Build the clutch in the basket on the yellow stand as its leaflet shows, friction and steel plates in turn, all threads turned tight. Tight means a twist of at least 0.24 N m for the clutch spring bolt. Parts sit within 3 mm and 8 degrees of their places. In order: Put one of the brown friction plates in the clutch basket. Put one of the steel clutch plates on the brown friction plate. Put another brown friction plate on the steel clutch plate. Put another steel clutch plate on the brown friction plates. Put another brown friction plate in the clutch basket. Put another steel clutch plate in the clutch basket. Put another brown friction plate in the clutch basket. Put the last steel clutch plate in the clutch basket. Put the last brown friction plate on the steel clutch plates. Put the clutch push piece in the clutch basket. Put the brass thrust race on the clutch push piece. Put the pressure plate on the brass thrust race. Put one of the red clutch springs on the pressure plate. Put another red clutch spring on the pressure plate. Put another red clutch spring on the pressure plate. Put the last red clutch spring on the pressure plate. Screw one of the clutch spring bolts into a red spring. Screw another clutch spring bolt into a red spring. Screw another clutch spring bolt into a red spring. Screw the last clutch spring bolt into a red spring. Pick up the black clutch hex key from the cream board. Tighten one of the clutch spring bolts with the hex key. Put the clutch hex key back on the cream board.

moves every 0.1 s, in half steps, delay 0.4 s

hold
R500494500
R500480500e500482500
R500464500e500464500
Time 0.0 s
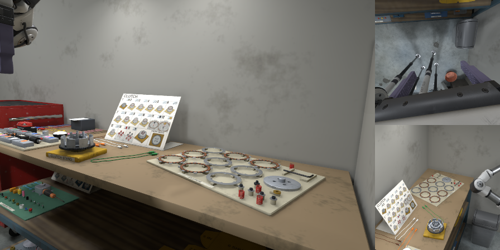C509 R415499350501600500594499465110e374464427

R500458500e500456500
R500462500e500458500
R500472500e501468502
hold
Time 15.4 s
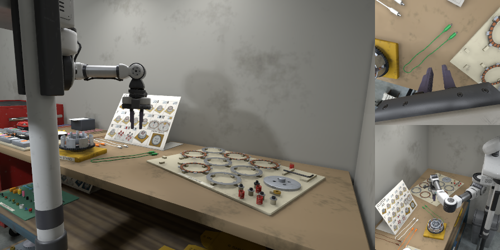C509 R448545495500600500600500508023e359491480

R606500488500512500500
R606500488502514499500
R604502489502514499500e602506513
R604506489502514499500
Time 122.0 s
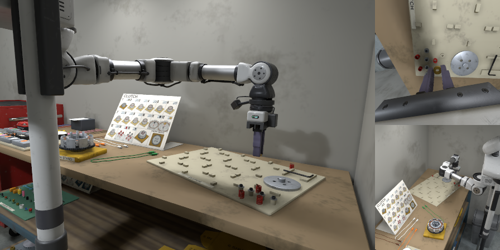C509 R552547421502600500550499586019e477487467

R409502562499496503500
R410502564
R413502565
R413500565501498502500
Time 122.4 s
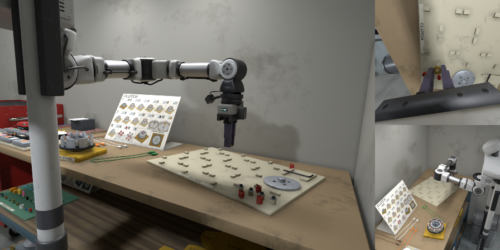C509 R533545434502600500549499587019e459486482

R413500565501496502500e394504525
R413500565e390510520
R413500565498498501500
R413500565500498500500
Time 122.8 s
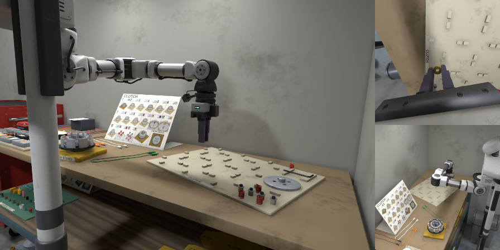C509 R513545448501600500547500588019e437485492

R412502563501496502500
R411500561
R411500559
R410500557500498500500
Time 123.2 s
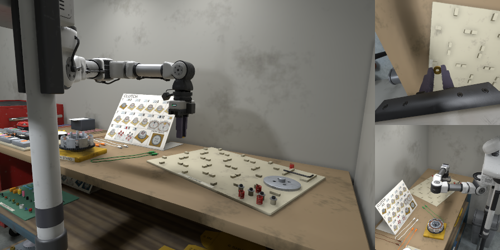C509 R494545462501600499545500589019e413486496

R409500555500496500500e394510465
R407500556
R406500552500498500500
R405498549500498500500
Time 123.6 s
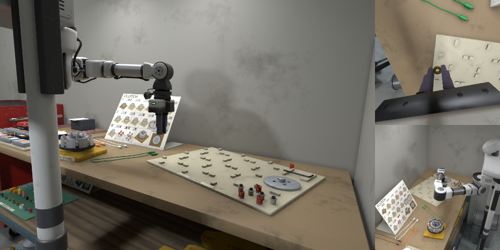C509 R474545475501600500544500590019e389486493

R402500545499496503500
R401500544
R400500540500498500500
R398500534500498500500e428510430
